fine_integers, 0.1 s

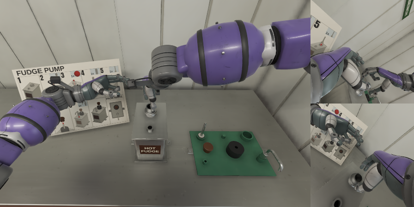R 513 -31 1052, -1 0 -100, 99 17 -1, 52, tips 15 13 125, 23 80 126, 6 81 126, -10 40 66. L 555 67 1092, -40 -92 0, -92 40 0, 61, tips 15 -9 124, 24 -85 125, 6 -85 125, -10 -40 67. Base. Head -6 43. Camera 114 -8 1416, 73 -7 -68, -10 -100 0
51321,-3107,105165,-20249,-23932,78,5186,1468,1339,12499,2322,7980,12585,606,8072,12558,-992,4010,6576,55471,6748,109237,9010,-13748,9031,6122,1510,-881,12436,2374,-8524,12536,581,-8481,12533,-1011,-4020,6652,0,0,0,-999,7500

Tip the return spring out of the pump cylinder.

51304,-3165,104869,-20254,-23924,78,5074,1472,1626,12500,2321,7739,12585,604,7824,12556,-996,4049,6530,55452,6747,109228,9027,-13759,9027,6171,1521,-854,12436,2371,-8574,12535,584,-8511,12530,-1008,-4035,6603,-26,-18,0,-992,7526
